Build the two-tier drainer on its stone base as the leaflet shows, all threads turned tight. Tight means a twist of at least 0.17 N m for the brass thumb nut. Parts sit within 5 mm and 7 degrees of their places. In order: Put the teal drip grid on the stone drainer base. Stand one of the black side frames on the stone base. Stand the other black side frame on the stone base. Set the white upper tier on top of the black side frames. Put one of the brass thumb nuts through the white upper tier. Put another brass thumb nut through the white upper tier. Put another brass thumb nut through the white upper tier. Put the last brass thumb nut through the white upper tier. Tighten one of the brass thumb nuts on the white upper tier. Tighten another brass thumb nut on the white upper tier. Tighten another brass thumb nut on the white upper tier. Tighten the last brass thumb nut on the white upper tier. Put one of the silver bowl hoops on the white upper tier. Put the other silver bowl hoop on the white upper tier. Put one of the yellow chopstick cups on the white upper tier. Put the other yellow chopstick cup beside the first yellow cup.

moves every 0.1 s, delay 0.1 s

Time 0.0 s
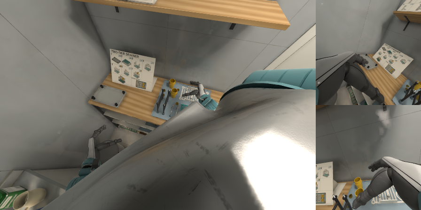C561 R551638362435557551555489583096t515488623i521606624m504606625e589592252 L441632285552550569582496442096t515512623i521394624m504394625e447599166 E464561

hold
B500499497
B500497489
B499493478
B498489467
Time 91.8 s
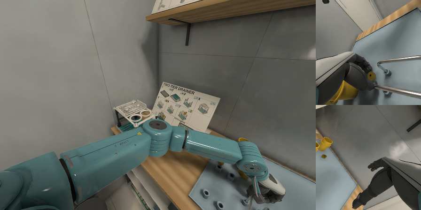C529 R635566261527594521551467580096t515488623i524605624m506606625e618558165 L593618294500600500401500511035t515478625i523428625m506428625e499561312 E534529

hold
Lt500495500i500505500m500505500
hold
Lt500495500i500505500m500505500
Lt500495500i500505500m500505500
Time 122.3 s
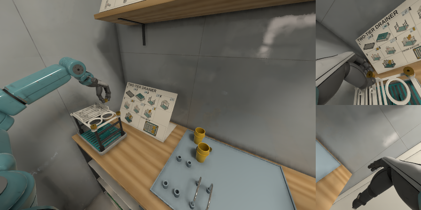C529 R635566261527594521551467580096t515488623i524605624m506606625e618557165 L421564387501600499480500402016t515469624i524438625m506437625e387539302 E534529

L447511537501497501500
L463516528
L480519517500498501500e510502512
L492514508
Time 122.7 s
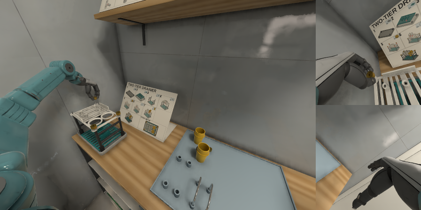C529 R635566261527594521551467580096t515488623i524605624m506606625e618557164 L400568401501600500483500401016t515469624i524438625m506437625e394542310 E534529

L498506503
L500503501t499485496i499509497
L501501500
hold
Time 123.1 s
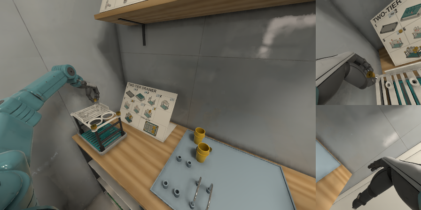C529 R635566261527594521551467580096t515488623i524605624m506606625e618558165 L397573404500600500485500401016t515469624i524438625m506437625e395542311 E534529

hold
hold
L501501500
L501502499t502484495i498507498
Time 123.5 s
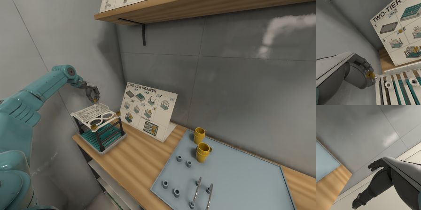C529 R635566261527594521551467580096t515488623i524605624m506606625e618558165 L397573404500600500485500401016t514469624i524439625m506437625e395542311 E534529

L501505499
L501507499
L501507500
hold
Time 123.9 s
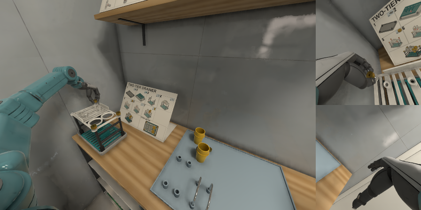C529 R635566261527594521551467580096t515488623i524605624m506606625e618558165 L397575404500600500485500401016t514469624i524439625m506437625e394542310 E534529

L500502500500501500500
hold
L500502500500500500500
hold
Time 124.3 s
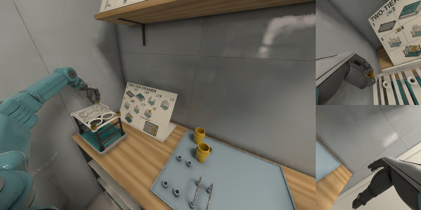C529 R635566261527594521551467580096t515488623i524605624m506606625e618558165 L397576404500600500484500401016t514469624i524438625m506437625e394542310 E534529

hold
hold
Lt503485495i498508497
L499499499
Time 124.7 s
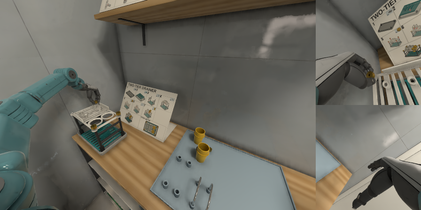C529 R635566261527594521551467580096t515488623i524605624m506606625e618558165 L397576404500600500484500401016t514469624i524438625m506437625e394542310 E534529

hold
hold
hold
L500502500
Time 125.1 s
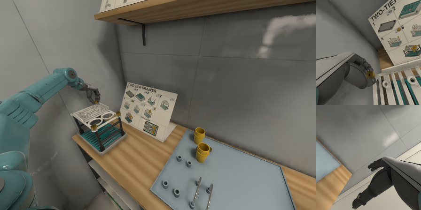C529 R635566261527594521551467580096t515488623i524605624m506606625e618558165 L397576403500600500484500401016t516469624i523438625m506437625e393542310 E534529

L500504500
L499504500
Lt500485496
hold
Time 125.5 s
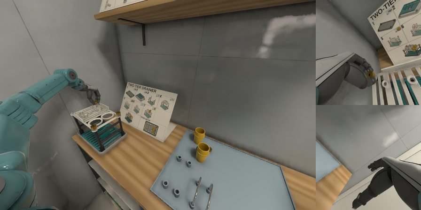C529 R635566261527594521551467580096t515488623i524605624m506606625e618558164 L397577403500600500484500401016t516469624i523438625m506437625e393542310 E534529

L500500499
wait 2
Lt500489497i499507498m500506498
Lt500496499i500502499m500502499
Lt500501500i500499500m500499500
Lt500501500i500499500m500499500
Lt500502500i499499500m500498500
Lt500503500i499498500m500498500
Lt500506500i499495500m500495500
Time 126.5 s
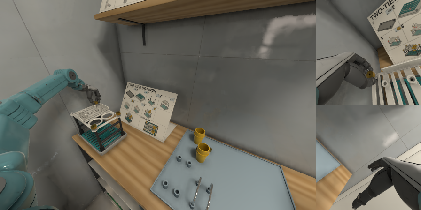C529 R635566261527594521551467580096t515488623i524605624m506606625e618558165 L397577403500600500484500401020t516470625i524435625m506435626e393542310 E534529

Lt499508500i500491500m500492500
Li500491500
Li501497500m501497500
hold
